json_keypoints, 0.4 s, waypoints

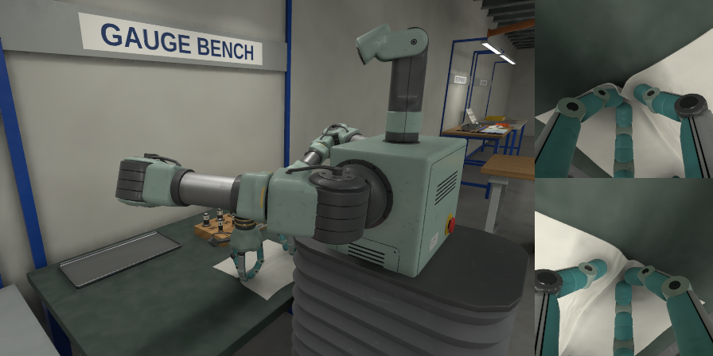R 371 -113 875, 0 0 -100, -100 3 0, 16, tips 0 -28 147, 8 5 146, -9 5 146. L 379 91 876, 1 -1 -100, 100 -3 1, 11, tips 0 21 148, 9 -5 146, -8 -5 146. Base. Camera -191 641 1372, 64 -72 -26, -75 -67 0
{"right": {"points": [371.5, -112.5, 995.4, 389.1, -113.3, 875.4, 353.6, -112.1, 875.5], "thumb": [0.0, -28.1, 146.9], "index": [8.2, 4.8, 146.4], "middle": [-8.6, 4.6, 146.4]}, "left": {"points": [377.5, 92.8, 996.3, 394.0, 91.0, 876.5, 363.1, 91.8, 876.2], "thumb": [0.0, 20.6, 147.9], "index": [8.8, -4.7, 146.4], "middle": [-8.5, -4.7, 146.4]}, "base": [0.0, 0.0, 0.000]}

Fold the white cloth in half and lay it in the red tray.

{"right": {"points": [370.5, -112.9, 993.4, 383.5, -113.6, 873.3, 355.2, -112.7, 873.5], "thumb": [0.0, -17.1, 146.9], "index": [9.0, 4.7, 146.4], "middle": [-9.0, 5.3, 146.5]}, "left": {"points": [376.0, 93.4, 993.3, 389.5, 92.0, 873.2, 361.8, 92.8, 873.3], "thumb": [0.0, 15.8, 146.7], "index": [9.0, -5.0, 146.8], "middle": [-8.0, -5.0, 146.9]}}
